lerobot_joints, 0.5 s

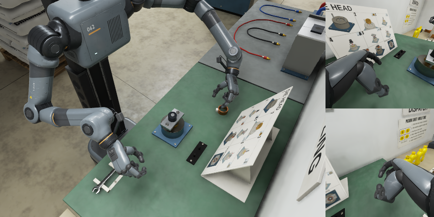R joints -7 32 -8 124 8 -57 87, 571 -282 183, 50 50 -70, 71 -70 1, 9, tips 17 28 108, 26 64 109, 6 44 75, -13 40 66. L joints 51 69 -70 81 141 -40 -28, 585 235 85, -25 -55 -79, -89 45 -3, 45, tips 17 -4 121, 27 -88 123, 6 -44 75, -13 -40 67. Torso joints 725. Base. Camera 871 -518 918, -43 49 -76, 78 63 -3
{"right_j1.pos": -6.6, "right_j2.pos": 31.8, "right_j3.pos": -8.2, "right_j4.pos": 123.9, "right_j5.pos": 8.1, "right_j6.pos": -57.3, "right_j7.pos": 86.6, "right_grip.pos": 10, "right_thumb_x.pos": 17.2, "right_thumb_y.pos": 28.2, "right_thumb_z.pos": 107.6, "right_index_x.pos": 25.5, "right_index_y.pos": 64.1, "right_index_z.pos": 108.6, "right_middle_x.pos": 5.6, "right_middle_y.pos": 43.6, "right_middle_z.pos": 74.7, "right_ring_x.pos": -13.1, "right_ring_y.pos": 40.0, "right_ring_z.pos": 66.3, "left_j1.pos": 51.1, "left_j2.pos": 68.7, "left_j3.pos": -69.9, "left_j4.pos": 80.7, "left_j5.pos": 141.5, "left_j6.pos": -39.6, "left_j7.pos": -28.3, "left_grip.pos": 47, "left_thumb_x.pos": 16.5, "left_thumb_y.pos": -4.5, "left_thumb_z.pos": 121.5, "left_index_x.pos": 27.4, "left_index_y.pos": -88.5, "left_index_z.pos": 123.0, "left_middle_x.pos": 5.6, "left_middle_y.pos": -43.9, "left_middle_z.pos": 74.9, "left_ring_x.pos": -13.1, "left_ring_y.pos": -40.5, "left_ring_z.pos": 67.0, "t1.pos": 725.3, "forward.pos": 0.0, "left.pos": 0.0, "turn_left.pos": 0.0}

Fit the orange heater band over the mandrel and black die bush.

{"right_j1.pos": -6.7, "right_j2.pos": 31.8, "right_j3.pos": -8.3, "right_j4.pos": 123.8, "right_j5.pos": 8.0, "right_j6.pos": -57.0, "right_j7.pos": 86.6, "right_grip.pos": 9, "right_thumb_x.pos": 17.3, "right_thumb_y.pos": 28.4, "right_thumb_z.pos": 107.5, "right_index_x.pos": 25.2, "right_index_y.pos": 64.2, "right_index_z.pos": 108.5, "right_middle_x.pos": 5.6, "right_middle_y.pos": 44.2, "right_middle_z.pos": 74.3, "right_ring_x.pos": -13.1, "right_ring_y.pos": 40.0, "right_ring_z.pos": 66.4, "left_j1.pos": 42.8, "left_j2.pos": 71.3, "left_j3.pos": -65.3, "left_j4.pos": 81.6, "left_j5.pos": 142.3, "left_j6.pos": -27.4, "left_j7.pos": -19.3, "left_grip.pos": 47, "left_thumb_x.pos": 16.8, "left_thumb_y.pos": -5.2, "left_thumb_z.pos": 121.0, "left_index_x.pos": 27.1, "left_index_y.pos": -88.4, "left_index_z.pos": 123.0, "left_middle_x.pos": 5.6, "left_middle_y.pos": -44.0, "left_middle_z.pos": 74.5, "left_ring_x.pos": -13.2, "left_ring_y.pos": -40.5, "left_ring_z.pos": 67.1, "t1.pos": 726.7, "forward.pos": 0.0, "left.pos": 0.0, "turn_left.pos": 0.0}
